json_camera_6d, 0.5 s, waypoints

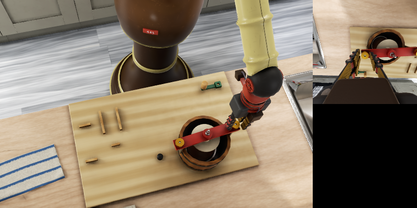R 245 58 1103, -4 41 91, -95 28 -16, 33. Base. Camera 2141, 4 -41 -91
{"arm": {"position": [0.245, 0.058, 1.103], "rotation": [0.317, 0.869, -0.381, -0.948, 0.275, -0.161], "gripper": 0.033}, "base": [0.000, 0.000, 0.000]}

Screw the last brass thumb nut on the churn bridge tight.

{"arm": {"position": [0.244, 0.058, 1.103], "rotation": [0.993, 0.118, -0.017, -0.114, 0.905, -0.411], "gripper": 0.033}, "base": [0.000, 0.000, 0.000]}
